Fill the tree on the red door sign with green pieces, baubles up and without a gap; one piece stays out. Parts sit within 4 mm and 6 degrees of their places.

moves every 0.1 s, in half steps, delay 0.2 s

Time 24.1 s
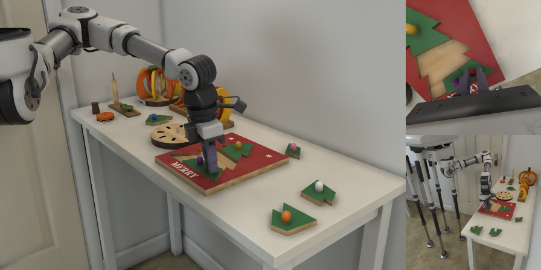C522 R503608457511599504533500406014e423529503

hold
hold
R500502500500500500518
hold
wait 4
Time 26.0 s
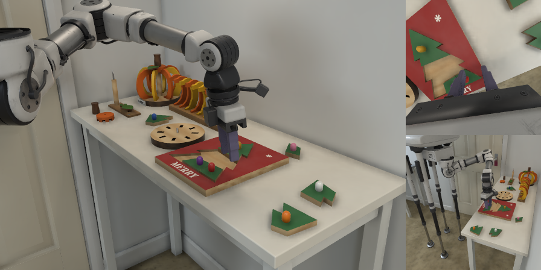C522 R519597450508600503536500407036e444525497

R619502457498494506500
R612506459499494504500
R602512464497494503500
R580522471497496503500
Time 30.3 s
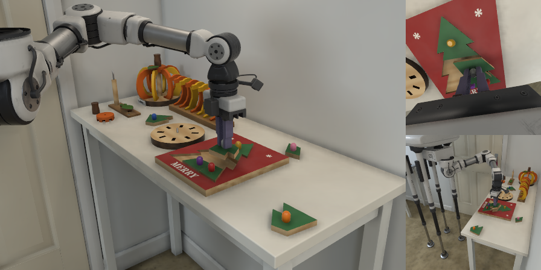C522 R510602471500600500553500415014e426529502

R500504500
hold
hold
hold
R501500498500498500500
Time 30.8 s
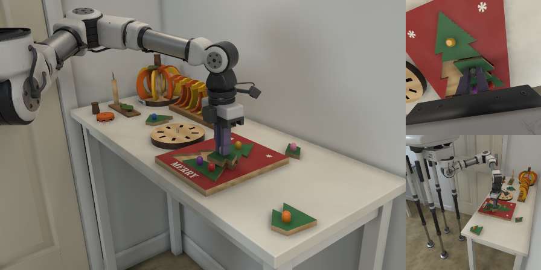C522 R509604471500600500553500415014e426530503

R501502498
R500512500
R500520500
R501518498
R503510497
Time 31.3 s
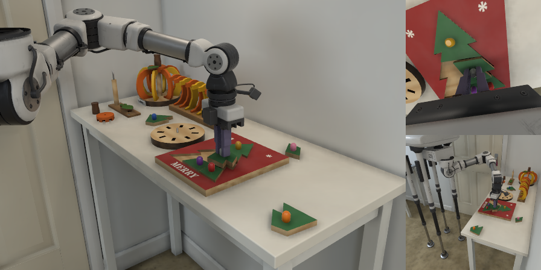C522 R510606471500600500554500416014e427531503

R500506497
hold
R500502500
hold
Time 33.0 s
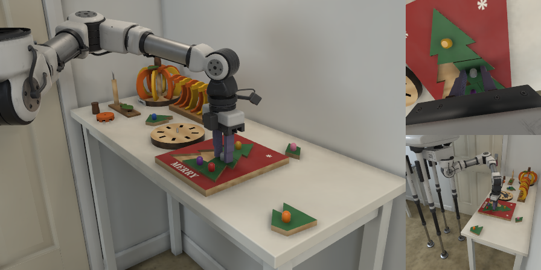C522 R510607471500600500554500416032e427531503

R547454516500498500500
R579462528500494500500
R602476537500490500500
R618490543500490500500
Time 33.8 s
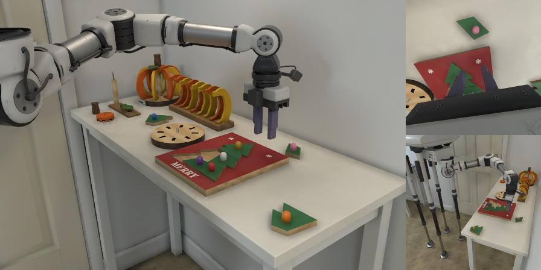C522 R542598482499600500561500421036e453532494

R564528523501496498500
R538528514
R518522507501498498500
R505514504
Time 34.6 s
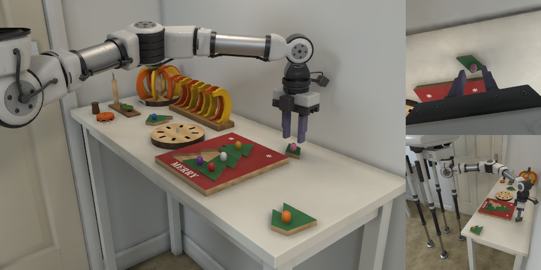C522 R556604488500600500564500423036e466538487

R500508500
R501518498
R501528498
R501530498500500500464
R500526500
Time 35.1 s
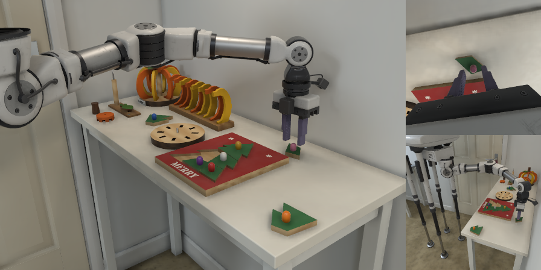C522 R556607488500600500564500423036e466539487

R500518500
hold
hold
hold
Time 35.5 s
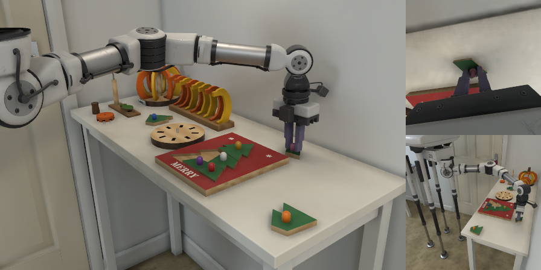C522 R556611488500600500564500423015e467541487

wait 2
R500486500
R498466499
R493438499500494500500
R479422497500488500500
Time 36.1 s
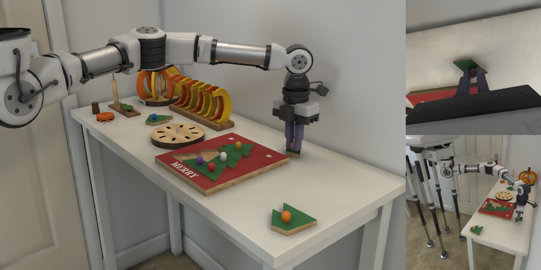C522 R556608487500600500564500423015e466540487

R446426493500474500500
R410444486499460502500
R380466484499448502500
R367484481499444502500
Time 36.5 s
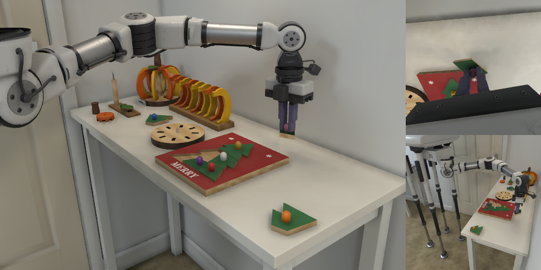C522 R546594486500600501576500435015e456530492

R362496480499444502500e374460534
R361500478499444502500
R359502480499442502500
R361506481499444502500
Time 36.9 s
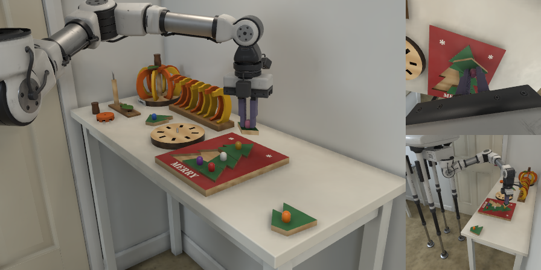C522 R519592482501600501595500469015e431522500

R368518482497448503500
R382530481497454503500e394504501
R412542486499470502500e421534506
R444550492500486500500e448544508
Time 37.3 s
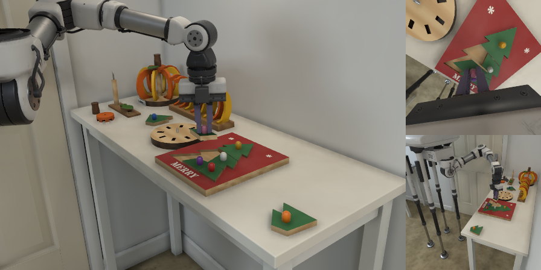C522 R493595479500600500600500504015e407518501

R474546496
R491534498
hold
R500506500
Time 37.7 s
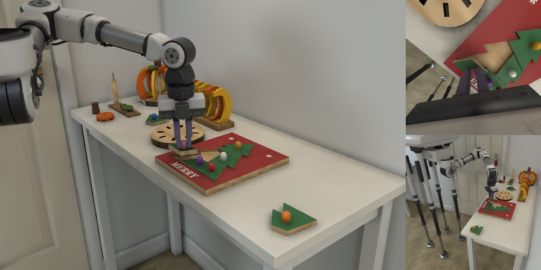C522 R485603477500600500599500510015e401525502

hold
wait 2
R503500503
R503502503
R504512501
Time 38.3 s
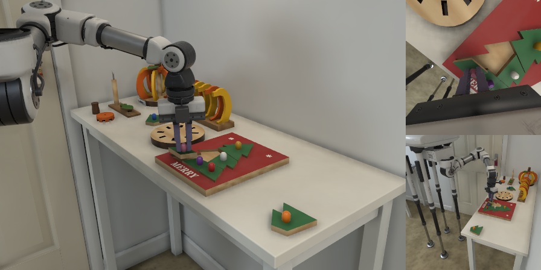C522 R485604478500600500599500510015e401525502

R501520498
R500518500
R500510500
R500506500
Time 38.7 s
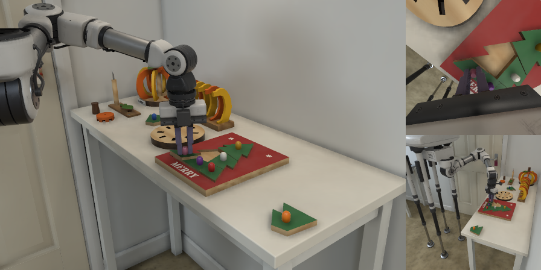C522 R486607478500600500599500510015e402527502

R500504500
hold
hold
hold
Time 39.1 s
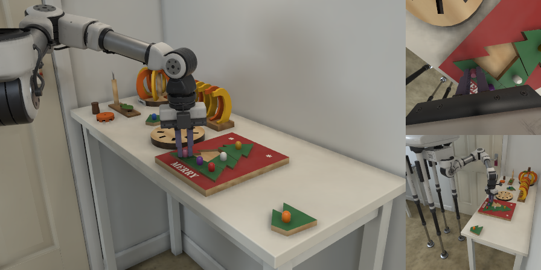C522 R486608478500600500599500510015e402527503

R500500500500500500517
hold
hold
hold
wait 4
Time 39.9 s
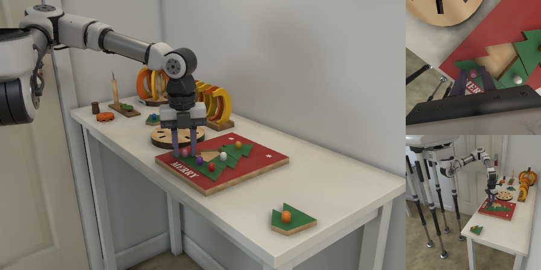C522 R486608478500600500599500510032e402527503

R500488500500500500504
R497472503
R492454519500498500500
R485446539500496500500
R473452572500492500500
R466466598500488500500
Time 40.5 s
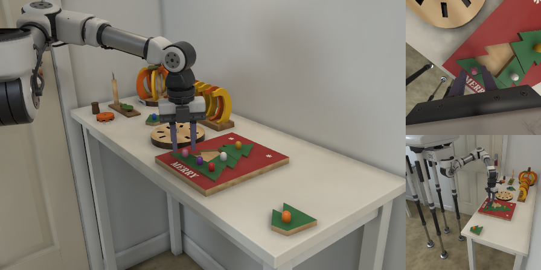C522 R485601480500600500599500511036e398523501

R461480614500486500500
R458492617500486500500
R455498620500486500500
R455500620500484500500
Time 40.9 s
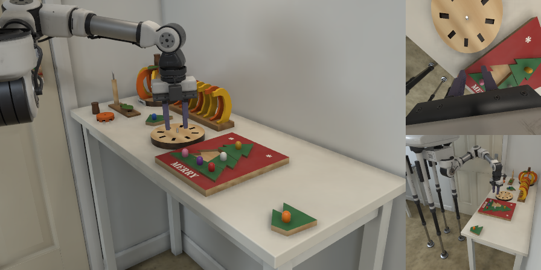C522 R478595500500600500598500519036e388523499

R457500621500484500500
R458500620500484500500
R457500618500486500500
R458504617503486500500
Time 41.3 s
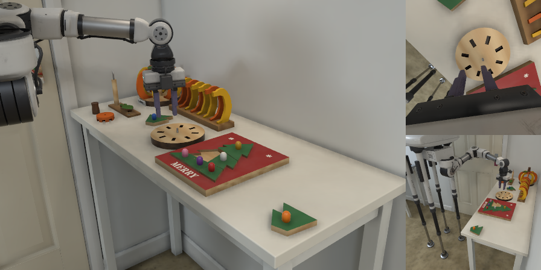C522 R469595524500600499595500530036e383526498

R462510609503486500500
R466518598503488500500
R473528577502492501500
R482534555502494501500
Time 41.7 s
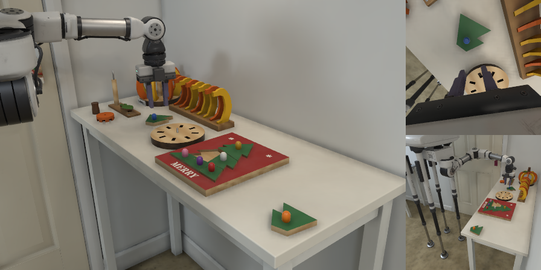C522 R460596547500600499592500539036e385530499

R491532529
R497524513
R500512503501500498500
hold
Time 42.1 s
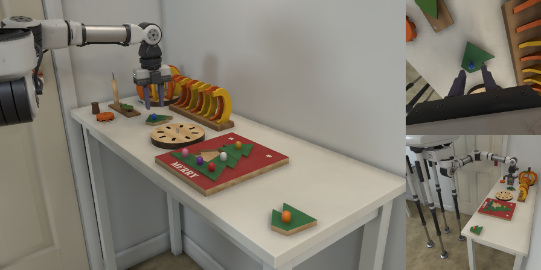C522 R457603557499600500591501542036e387534501

hold
hold
hold
R498508496
R495516493
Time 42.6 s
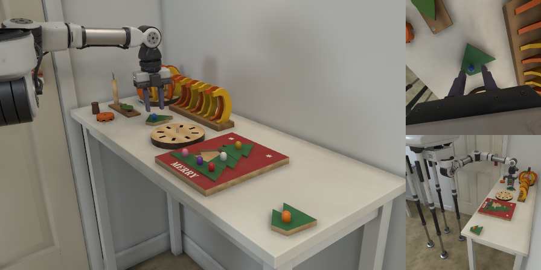C522 R457604557500600500591500542036e387534501

R494528495
R496532499500500500464
R499530502
R500520500
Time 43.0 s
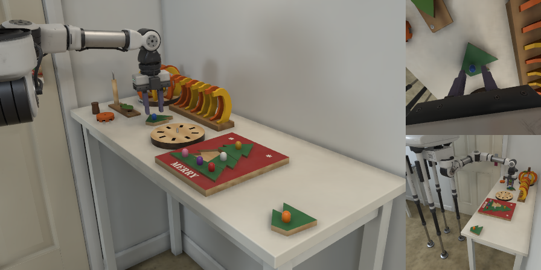C522 R456607556500600500591500542036e386536501

hold
hold
hold
hold
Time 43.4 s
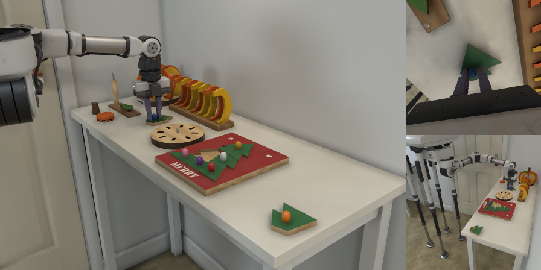C522 R456611556500600500591500542015e386538501

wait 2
R500486500
R500466500
R501440496500492500500
R507424485500478500500
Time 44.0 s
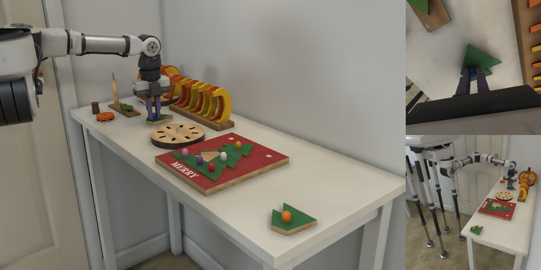C522 R456608556500600500591500542015e386536501

R525424461499450502500
R543440434499424502500
R559462413499406502500
R562480403498396499500
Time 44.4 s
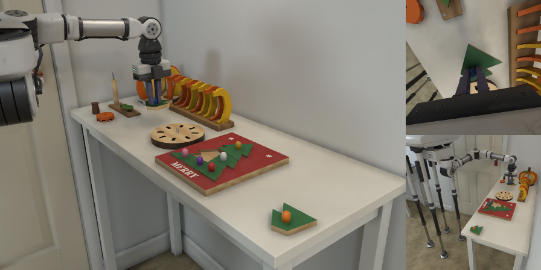C522 R460594549500600500573500569015e386527499

R566492398498392499500
R566498398497392500500
R567500397497394500500
R566502398499392502500
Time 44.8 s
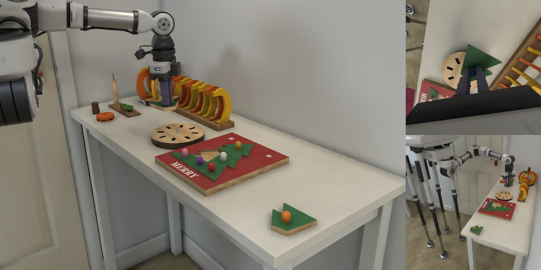C522 R474591529500600500509500600015e390518498

R563502399500394500500
R563500401500396500500e550478500
R562502403500398500500e551492505
R562506406497398500500e553512511
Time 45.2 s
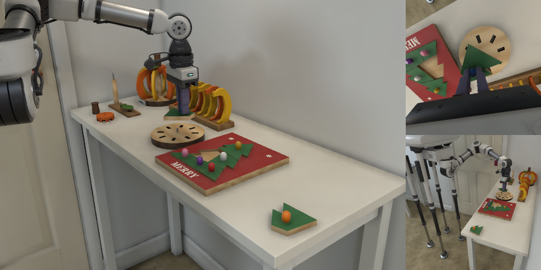C522 R487591508500600500440500580015e400511497

R561514407500404500500e555534518
R558526410500414500500e557560525
R546542431500442500500e553560521
R529554457498470499500
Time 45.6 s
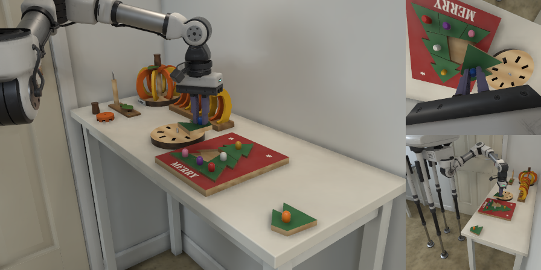C522 R499594490500600500404500526015e411517500

R513548482
R502534494
R500518500
hold
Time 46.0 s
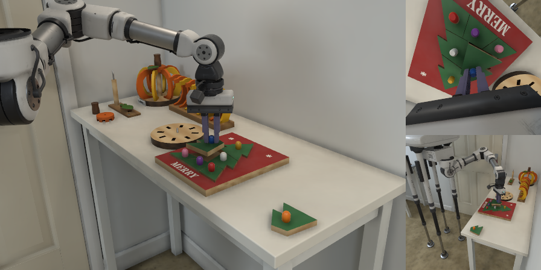C522 R503603484501600500401501513015e417524502

hold
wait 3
R499502502502498501500
R497504503
R497512503
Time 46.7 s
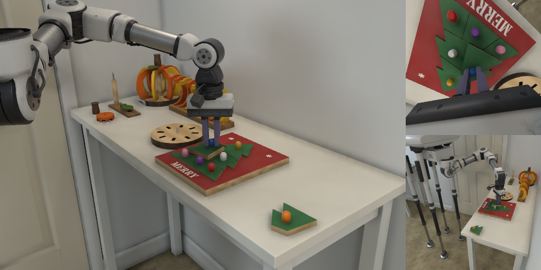C522 R503604484500600500401500513015e417524502

R499518502
R500518500
R501512498
hold
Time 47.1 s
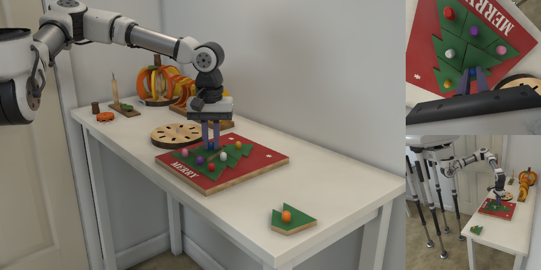C522 R502606484500600501401500513015e418525502

R500512500
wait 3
R500502500
R498494499
R498488499
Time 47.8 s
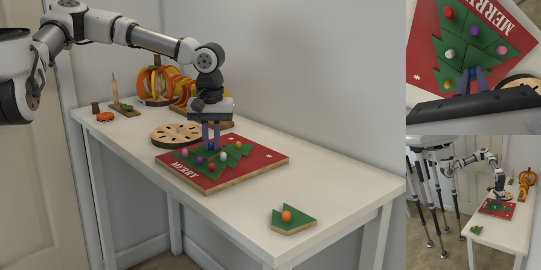C522 R503607484500600501401499513015e418525502

R500484500
R500488500
hold
R500500500
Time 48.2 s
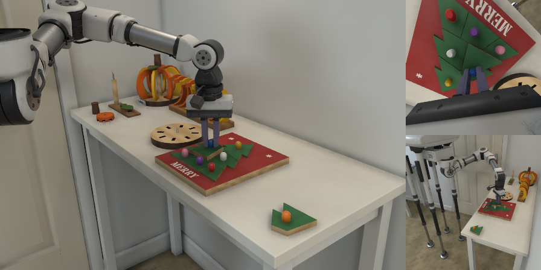C522 R502604484500600500401500513015e417524502

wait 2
R501502498
R503504497
R501512498
R500518500
R500518500
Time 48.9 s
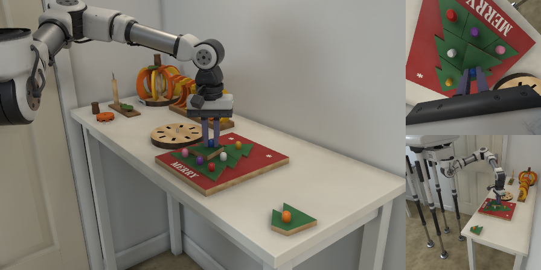C522 R503605484500600500401500513015e417524502

R501510498
R500506500
R500504500
hold
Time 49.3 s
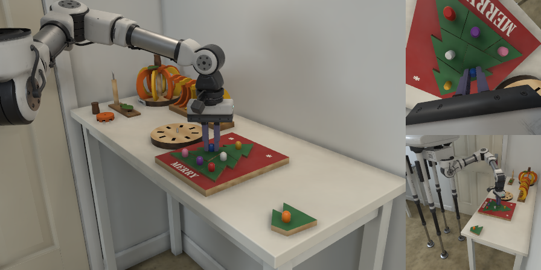C522 R503608484500600500401500513015e418525503

hold
hold
R500500500500500500517
hold
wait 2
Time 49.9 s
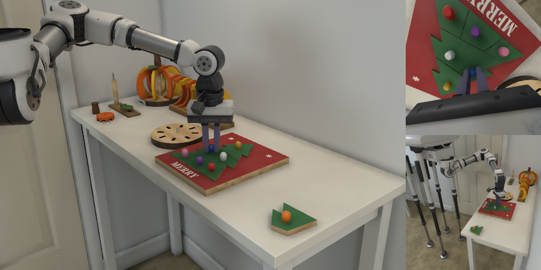C522 R503608484500600500401500513020e418525503

hold
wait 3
R500488500500500500504
R500470500
R498440499
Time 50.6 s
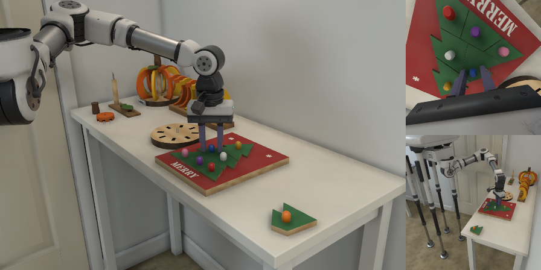C522 R503608484500600500401500513032e418525502

R494416495500500500540
R483404486499500502540e472462489
R473406479499500502537e466488497
R468424476e464496499
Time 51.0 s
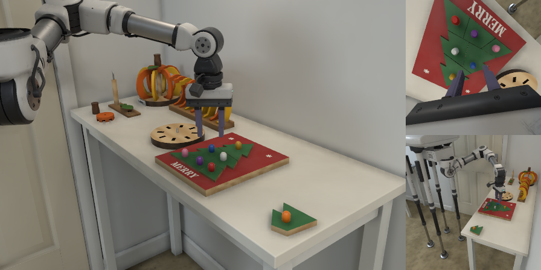C522 R501592483500600500401500513057e414518501

R469442478e470488495
R477464483
R486478488
R494492495
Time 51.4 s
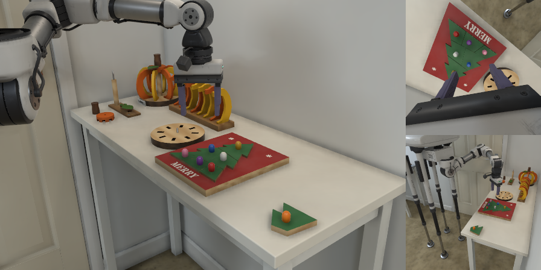C522 R496579478500600500401500513080e408516500

hold
hold
R500500500
hold
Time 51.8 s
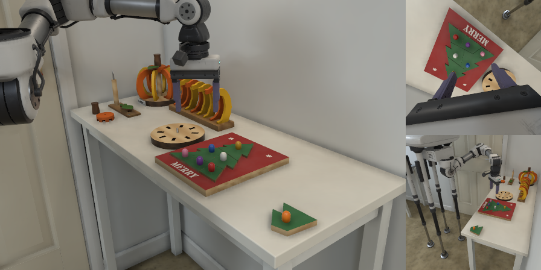C522 R495578478500600500401500512080e408515500

hold
hold
hold
hold
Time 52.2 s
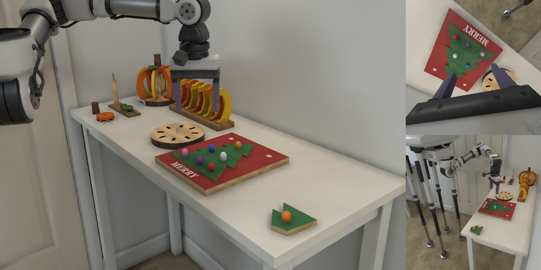C522 R495578478500600500401500512080e408515500

hold
hold
hold
hold
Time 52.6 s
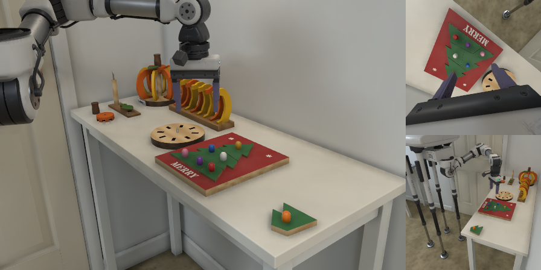C522 R495578478500600500401500512080e408515500

done
